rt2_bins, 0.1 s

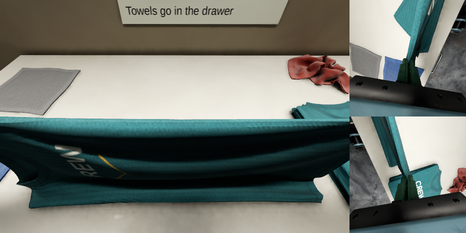R 371 -317 1041, 26 0 -96, 96 0 26, 3. L 372 301 1040, 27 0 -96, -96 1 -27, 3. Base. Head 0 48. Camera 222 0 1212, 67 0 -74, 0 -100 0

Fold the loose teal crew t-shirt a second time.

0 134 127 121 128 130 128 255 135 127 121 127 131 128 255 128 128 128 128 128
